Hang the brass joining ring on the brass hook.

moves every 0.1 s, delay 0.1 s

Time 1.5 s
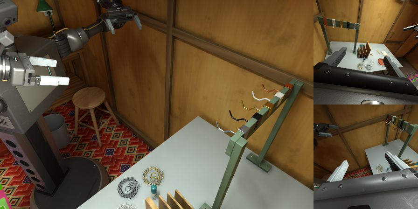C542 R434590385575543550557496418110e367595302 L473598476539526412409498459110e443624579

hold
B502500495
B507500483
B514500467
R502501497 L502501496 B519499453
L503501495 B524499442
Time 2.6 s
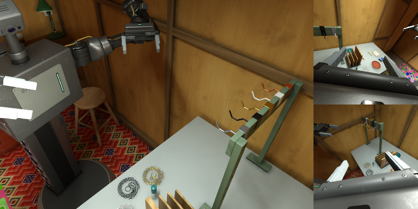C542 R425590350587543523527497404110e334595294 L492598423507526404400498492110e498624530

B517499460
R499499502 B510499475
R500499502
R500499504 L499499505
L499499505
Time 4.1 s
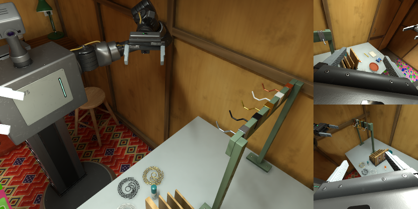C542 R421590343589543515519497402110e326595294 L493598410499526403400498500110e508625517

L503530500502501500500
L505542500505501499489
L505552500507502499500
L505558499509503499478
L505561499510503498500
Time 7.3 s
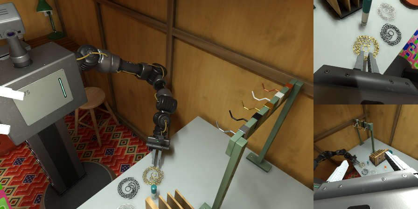C542 R421590343589543515519496402110e326595294 L501736401486576437402500522013e502676505

L492521487501498500500
L494519489500498500500
L497514494
L499508499
L500504500500500500521
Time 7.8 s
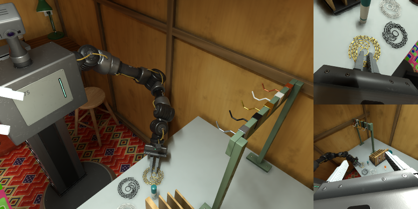C542 R421590343589543515519496402110e326595294 L499744397487577437402500520013e500682501

hold
hold
hold
L500500499
L500500496
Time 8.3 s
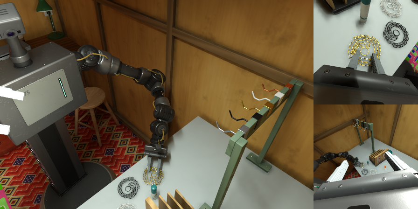C542 R421590343589543515519496402110e326595294 L499744397487577437402500520034e500682501

L500500492
L500499490
L501500490
L501500492
hold
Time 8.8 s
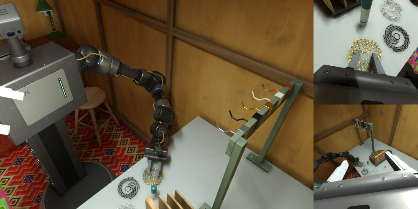C542 R421590343589543515519497402110e326595294 L499744393487577437402500520034e501682498

L500500499
L500501500
hold
L500501500
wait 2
L500501500500500500494
hold
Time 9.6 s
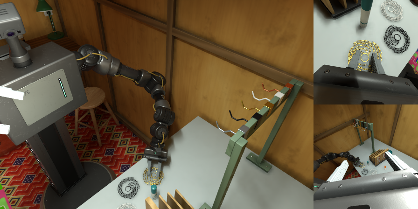C542 R421590343589543515519496402110e326595294 L499745392487577437402500520034e501683497

hold
hold
L500501500500500500494
hold
hold
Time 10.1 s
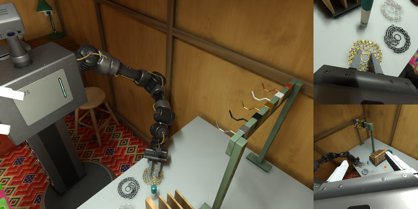C542 R421590343589543515519496402110e326595294 L499745392488577437402500520026e501683497

hold
L499501500500500500494
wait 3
L501496500501499502500
L502489499501497503500
L504479498501494505500
L505472499501491508500
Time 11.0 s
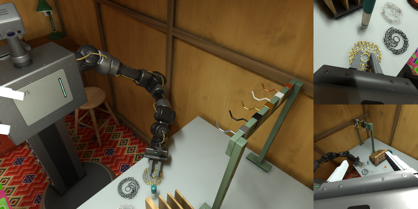C542 R421590343589543515519496402110e326595294 L500741392487577437401496515026e502681497

L507463500502488511500
L508455499503486513500
L510449500504483514500
L512446500503482514500
L512446501503481514500
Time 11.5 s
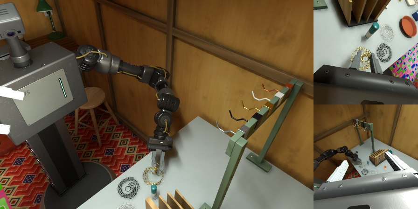C542 R421590343589543515519496402110e326595294 L504718392487577437404475489026e507671496

L513445501503479514500
L514445502502478514500
L515446503502477514500e511464500
L517446505502476514500e511455505
L518447506501475514500e509453507
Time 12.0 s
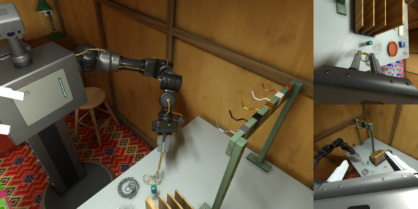C542 R421590343589543515519496402110e326595294 L511694393492576436421456457026e511660495

L520448507500474514500e506455509
L521449508499473513500e504457508
L523451510499472513500e501460510
L523453510498472513500e500461510
L524456511497472513500e497461510
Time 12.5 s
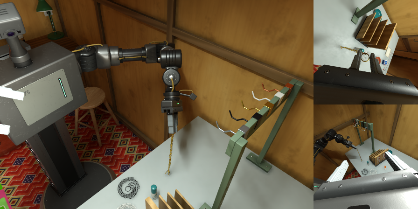C542 R421590343589543515519496402110e326595294 L523666398506575434464440428026e514634500

L524458511496471512500e496464510
L525461512495471512500e495469510
L524463512495472512500e495472508
L524465512494472512500e494472507
L524467511493472512500e494474505
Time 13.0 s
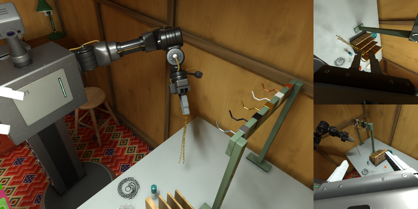C542 R421590343589543515519496402110e326595294 L534647404522573435515432429026e511618505

L524468511493472512500e493473505
L524470511492473512500e493474503
L525472511492473513500e493476502
L524475509491473513500e494479498
L524477508491473513500e494479496
